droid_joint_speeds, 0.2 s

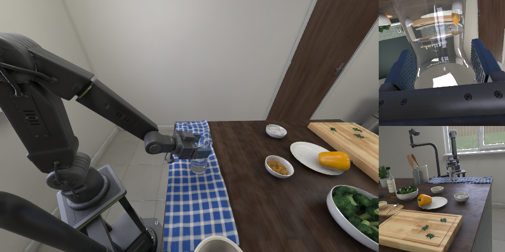R joints 26 5 139 0 -33 0, 370 -234 142, 83 -41 -38, 44 90 0, 76. Camera 84 -440 492, 59 55 -59, 69 -73 0

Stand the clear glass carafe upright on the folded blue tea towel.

[0.00, 0.03, 0.01, 0.00, -0.04, 0.00, 0.42]
